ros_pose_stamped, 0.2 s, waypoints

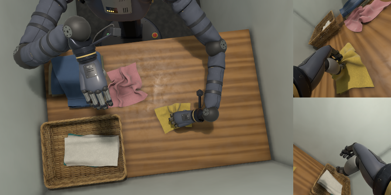R 537 7 482, 47 14 -87, 83 25 50, 40, tips 15 19 124, 21 74 126, 4 74 126, -12 75 122, -27 76 109. L 590 295 44, 2 -9 -100, -19 98 -9, 8, tips 14 -41 122, 18 -64 125, 3 -64 125, -13 -60 123, -28 -59 109. Base. Camera 604 134 1169, -10 0 -100, -2 100 0
right_pose: {position: {x: 0.5372, y: 0.0068, z: 0.4820}, orientation: {x: 0.576, y: 0.776, z: 0.206, w: 0.153}}
right_gripper: {position: 0.0398}
right_thumb: {thumb_x: 0.0149, thumb_y: 0.0194, thumb_z: 0.1244}
right_index: {index_x: 0.0211, index_y: 0.0742, index_z: 0.1256}
right_middle: {middle_x: 0.0043, middle_y: 0.0742, middle_z: 0.1256}
right_ring: {ring_x: -0.0125, ring_y: 0.0749, ring_z: 0.1216}
right_little: {little_x: -0.0275, little_y: 0.0764, little_z: 0.1095}
left_pose: {position: {x: 0.5897, y: 0.2948, z: 0.0438}, orientation: {x: -0.097, y: 0.994, z: -0.044, w: 0.003}}
left_gripper: {position: 0.0081}
left_thumb: {thumb_x: 0.0143, thumb_y: -0.0407, thumb_z: 0.1222}
left_index: {index_x: 0.0179, index_y: -0.0641, index_z: 0.1252}
left_middle: {middle_x: 0.0030, middle_y: -0.0636, middle_z: 0.1254}
left_ring: {ring_x: -0.0131, ring_y: -0.0605, ring_z: 0.1226}
left_little: {little_x: -0.0279, little_y: -0.0588, little_z: 0.1093}
base: {forward: 0.0000, left: 0.0000, turn_left: 0.000}

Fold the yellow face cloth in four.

right_pose: {position: {x: 0.5371, y: 0.0065, z: 0.4820}, orientation: {x: 0.576, y: 0.776, z: 0.206, w: 0.153}}
right_gripper: {position: 0.0397}
right_thumb: {thumb_x: 0.0151, thumb_y: 0.0187, thumb_z: 0.1246}
right_index: {index_x: 0.0211, index_y: 0.0744, index_z: 0.1257}
right_middle: {middle_x: 0.0043, middle_y: 0.0747, middle_z: 0.1258}
right_little: {little_x: -0.0268, little_y: 0.0762, little_z: 0.1094}
left_pose: {position: {x: 0.5915, y: 0.2907, z: 0.0732}, orientation: {x: -0.114, y: 0.992, z: -0.048, w: 0.004}}
left_gripper: {position: 0.0000}
left_thumb: {thumb_x: 0.0209, thumb_y: -0.0765, thumb_z: 0.1010}
left_index: {index_x: 0.0197, index_y: -0.0389, index_z: 0.1150}
left_middle: {middle_x: 0.0043, middle_y: -0.0498, middle_z: 0.1193}
left_ring: {ring_x: -0.0124, ring_y: -0.0569, ring_z: 0.1217}
left_little: {little_x: -0.0279, little_y: -0.0587, little_z: 0.1093}
